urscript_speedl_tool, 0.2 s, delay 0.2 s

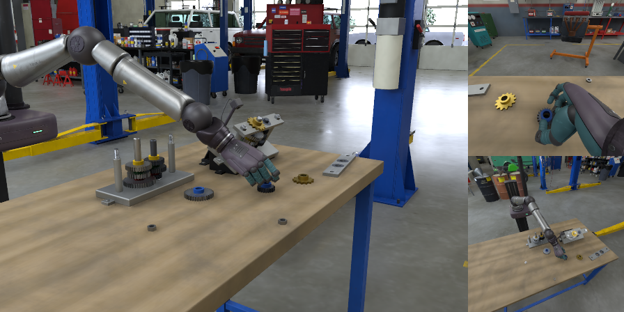R 84 367 1103, 46 81 36, 62 -1 -78, 22, tips 17 21 106, 17 73 107, 7 44 74, -10 40 66, -21 39 59. Base. Camera 1256, 0 27 96, 100 0 0

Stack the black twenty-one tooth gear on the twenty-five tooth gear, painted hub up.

speedl(in_tool([-0.004, -0.001, 0.005, 0.00, 0.00, 0.00]), a=5)
rq_move(216)
set_thumb([0.000, 0.000, 0.000])
set_index([0.000, -0.011, 0.000])
set_middle([0.000, 0.000, 0.000])
set_ring([0.000, 0.000, 0.000])
set_little([0.000, 0.000, 0.000])
set_base([0.000, 0.000, 0.00])
